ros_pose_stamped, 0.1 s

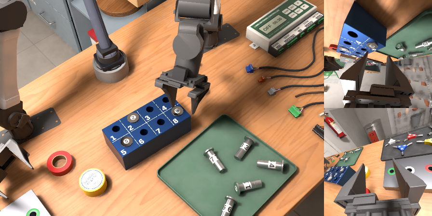R 283 -348 127, 89 40 -20, 37 -91 -18, 75. L 294 66 96, 33 -48 -81, 83 56 0, 51. Camera 836 -254 907, -55 27 -79, 51 86 -7
right_pose: {position: {x: 0.2833, y: -0.3479, z: 0.1267}, orientation: {x: -0.769, y: -0.090, z: -0.604, w: 0.190}}
right_gripper: {position: 0.0750}
left_pose: {position: {x: 0.2937, y: 0.0664, z: 0.0960}, orientation: {x: 0.449, y: 0.840, z: -0.142, w: 0.271}}
left_gripper: {position: 0.0510}

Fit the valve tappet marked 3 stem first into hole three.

right_pose: {position: {x: 0.2833, y: -0.3477, z: 0.1267}, orientation: {x: -0.769, y: -0.090, z: -0.603, w: 0.190}}
left_pose: {position: {x: 0.3252, y: 0.0899, z: 0.1046}, orientation: {x: 0.474, y: 0.819, z: -0.156, w: 0.284}}
